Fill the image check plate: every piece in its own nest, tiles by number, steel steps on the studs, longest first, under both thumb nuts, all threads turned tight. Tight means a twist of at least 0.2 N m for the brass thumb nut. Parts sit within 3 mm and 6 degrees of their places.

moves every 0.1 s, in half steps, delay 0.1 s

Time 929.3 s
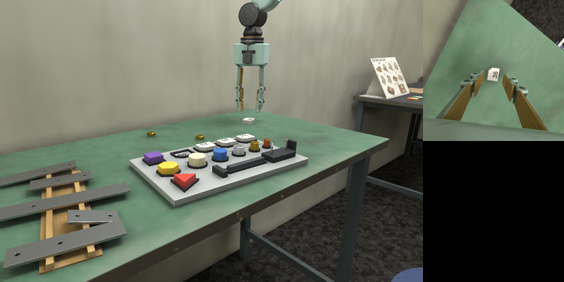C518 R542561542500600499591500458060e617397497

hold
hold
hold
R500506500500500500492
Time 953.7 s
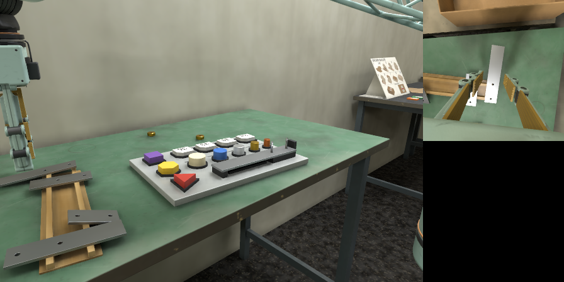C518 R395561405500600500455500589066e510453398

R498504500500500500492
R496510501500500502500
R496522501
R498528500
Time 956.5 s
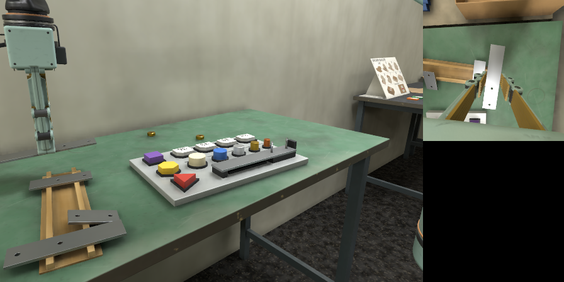C518 R410551407496600500453498588044e522427399

R616482513498496498500
R627486515
R629492514499498494500
R629494514499496494500
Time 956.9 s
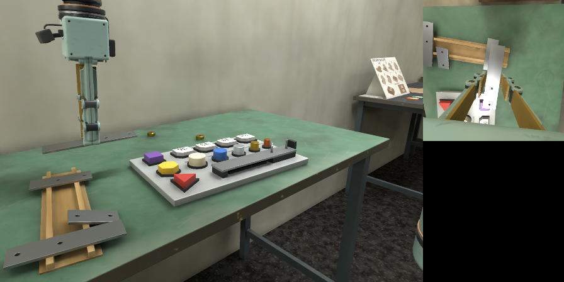C518 R436548409493600499452498587044e538403401

R627496515
R629496514497496494500
R629498514
R629498514499498496500
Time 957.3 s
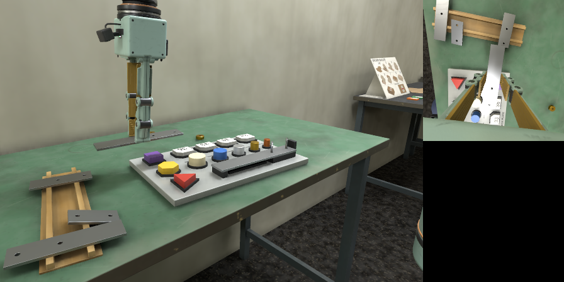C518 R464548413492600497449498586044e555386403

R629498514499496496500
R629496514
R627498515497496494500
R627498513
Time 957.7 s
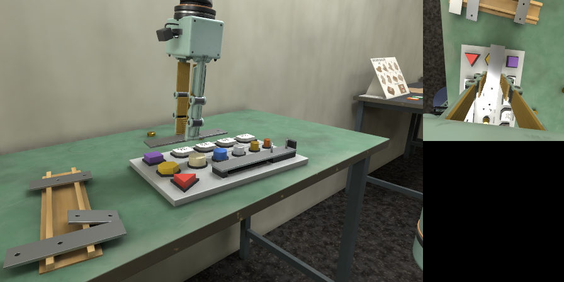C518 R491548416490599496447498585044e571373405

R627498515499496496500
R627498515499496496500
R619498514
R604500511497498494500
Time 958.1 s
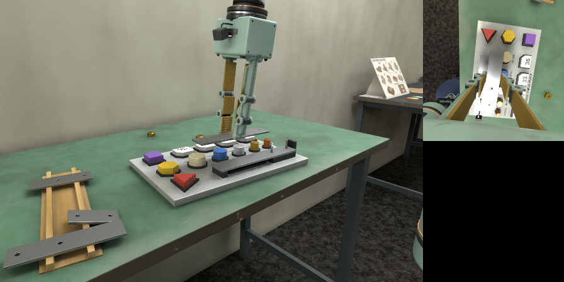C518 R519548419489599495445498584044e586364407

R577502508
R548504505
R523510504
R511518502
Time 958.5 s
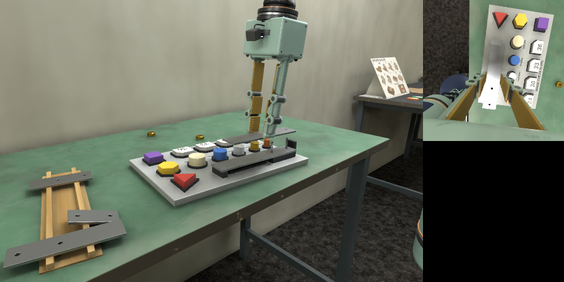C518 R534549420490599494445500583044e595360409

R502516502
R500508500500498500500
hold
R500500500
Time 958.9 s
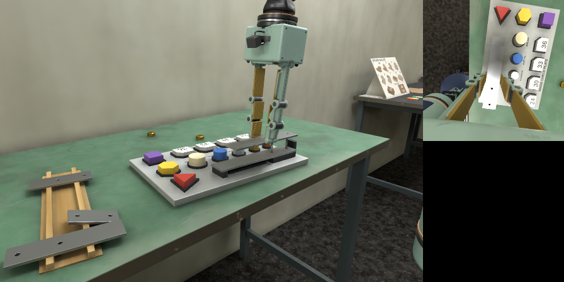C518 R535552421492599494444500583044e592362411

hold
hold
hold
R498500500502500500500
R498502498
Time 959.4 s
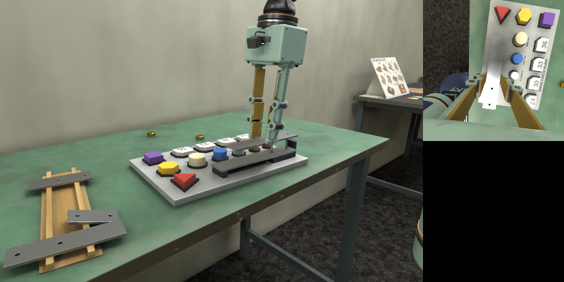C518 R535552421491599494444500583044e592362411

R498506498502500498500
R500508500
R500508500
R502506500
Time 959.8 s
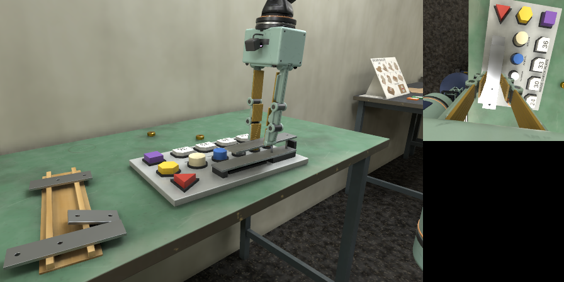C518 R534553420493600495444500583044e590363410

hold
R500500502
hold
hold
